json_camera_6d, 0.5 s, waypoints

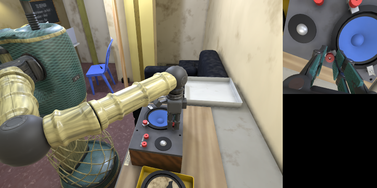R 143 130 713, 7 83 55, 12 -56 82, 26. Base. Camera 1551, -8 -83 -56
{"arm": {"position": [0.143, 0.130, 0.713], "rotation": [-0.990, -0.008, 0.143, 0.123, -0.557, 0.821], "gripper": 0.026}, "base": [0.000, 0.000, 0.000]}

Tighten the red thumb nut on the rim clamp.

{"arm": {"position": [0.143, 0.131, 0.713], "rotation": [-0.977, -0.054, 0.208, 0.202, -0.557, 0.805], "gripper": 0.000}, "base": [0.000, 0.000, 0.000]}
